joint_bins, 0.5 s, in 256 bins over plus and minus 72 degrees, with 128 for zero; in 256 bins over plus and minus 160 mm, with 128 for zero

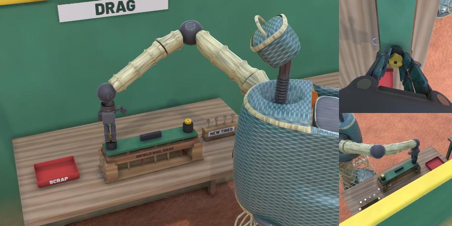R joints 117 29 49 94 -66 -64 29, 800 -130 979, 0 -1 -100, -38 92 -1, 32. Torso joints 670. Camera 27 1431 2116, 25 -82 -51, -96 -29 0

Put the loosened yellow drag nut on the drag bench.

121 132 139 128 120 120 30 2 128
